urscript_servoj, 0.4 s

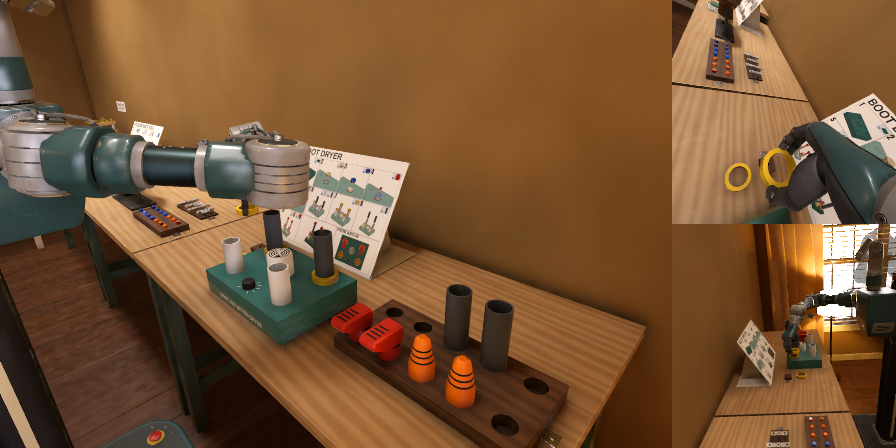R joints 81 44 -86 116 76 -53 23, 470 15 162, -10 9 -99, 61 80 1, 52, tips 16 12 124, 23 79 125, 6 79 125, -10 42 56, -22 41 51. Torso joints 610. Base. Camera 1 -892 498, 60 71 -37, 75 -66 -5
servoj([1.4163, 0.7739, -1.5043, 2.0240, 1.3339, -0.9275, 0.4076])
rq_move(118)
set_thumb([0.016, 0.012, 0.124])
set_index([0.023, 0.079, 0.125])
set_middle([0.006, 0.079, 0.125])
set_ring([-0.010, 0.042, 0.056])
set_little([-0.022, 0.041, 0.051])
set_torso([0.610])
set_base([0.000, 0.000, 0.0000])

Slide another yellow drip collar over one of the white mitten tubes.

servoj([1.4228, 1.0570, -1.4935, 2.2038, 1.6359, -0.9291, -0.0300])
rq_move(157)
set_thumb([0.016, 0.030, 0.122])
set_index([0.023, 0.070, 0.124])
set_middle([0.006, 0.070, 0.123])
set_ring([-0.010, 0.042, 0.057])
set_little([-0.021, 0.042, 0.051])
set_base([0.000, 0.000, 0.0002])
